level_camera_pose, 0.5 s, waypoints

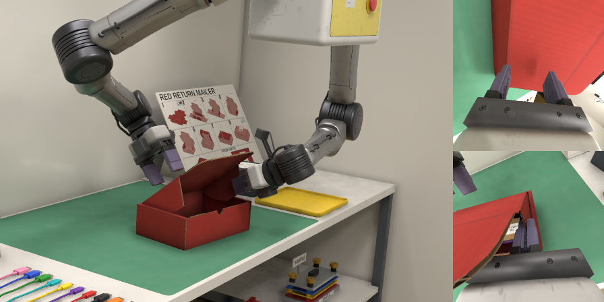R 60 438 1755, -68 47 56, 66 5 75, 2. L -115 410 1721, 52 78 -34, 64 -62 -45, 60. Camera 546, 1 20 98, 100 -7 0
R515609689432547556566505575002 L471603680552578466564438455060

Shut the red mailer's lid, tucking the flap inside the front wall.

R515610689432547556566505575000 L477613685552575458558433453060
